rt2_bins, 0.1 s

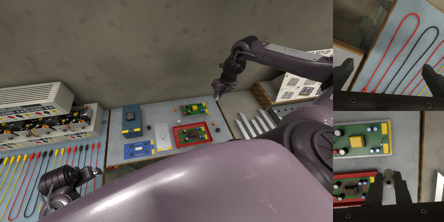R 407 -471 203, 0 0 -100, -23 -97 0, 17. L 278 289 132, 10 15 -98, -18 97 13, 110. Base. Camera 115 -29 748, 49 -21 -85, -39 -92 0

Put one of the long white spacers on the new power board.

0 139 129 121 128 128 128 239 128 128 128 128 128 128 0 128 128 128
